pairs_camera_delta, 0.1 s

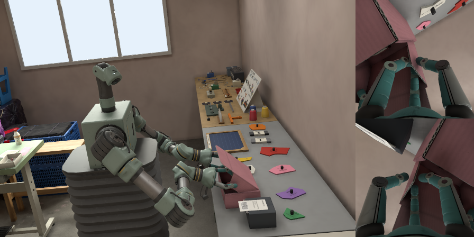R 252 289 1594, 98 22 3, 5 -33 94, 24, tips 0 -23 146, 16 9 145, -16 9 145. L 254 217 1796, 98 19 8, -2 -31 95, 1, tips 0 11 145, 5 -4 143, -7 -4 144. Base. Camera 934, -11 -94 -32

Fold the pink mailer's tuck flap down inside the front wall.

R: position x=-1 y=+0 z=+0 grip=+6 thumb thumb_x=+0 thumb_y=+0 thumb_z=+1 index index_x=+3 index_y=+2 index_z=+1 middle middle_x=-4 middle_y=+2 middle_z=+2 | L: position x=+2 y=+2 z=+2 rotation rx=+0.5 ry=-0.4 rz=+0.3 grip=-1 thumb thumb_x=+0 thumb_y=-6 thumb_z=-3 index index_x=-5 index_y=+3 index_z=-4 middle middle_x=+7 middle_y=+5 middle_z=-4 | base forward=+0 left=+0 turn_left=+0.0
